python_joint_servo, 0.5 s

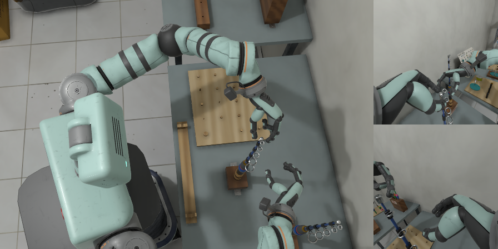R joints 82 97 -55 121 114 -30 80, 516 -174 410, 4 86 -50, 100 -5 -1, 38, tips 13 14 104, 18 64 105, 4 65 105. L joints 102 34 -37 85 119 -89 75, 491 -94 490, -35 -50 -79, -78 62 -5, 10, tips 13 -23 104, 13 -56 106, 5 -36 59. Torso joints 178. Base. Camera 225 -274 1305, 12 32 -94, 93 -37 0
right.servo_j([1.424, 1.693, -0.968, 2.118, 1.983, -0.531, 1.388])
right.gripper.move(0.038)
right.move_thumb(0.013, 0.014, 0.104)
right.move_index(0.018, 0.064, 0.105)
right.move_middle(0.004, 0.065, 0.105)
left.servo_j([1.786, 0.588, -0.637, 1.484, 2.076, -1.548, 1.307])
left.gripper.move(0.010)
left.move_thumb(0.013, -0.023, 0.104)
left.move_index(0.013, -0.056, 0.106)
left.move_middle(0.005, -0.036, 0.059)
torso.move(0.178)
base.move(0.000, 0.000, 0.000)

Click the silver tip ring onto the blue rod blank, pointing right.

right.servo_j([1.424, 1.693, -0.968, 2.118, 1.983, -0.530, 1.388])
right.move_index(0.018, 0.064, 0.106)
right.move_middle(0.004, 0.065, 0.106)
left.servo_j([1.835, 0.601, -0.624, 1.411, 2.140, -1.593, 1.284])
left.move_middle(0.005, -0.036, 0.061)
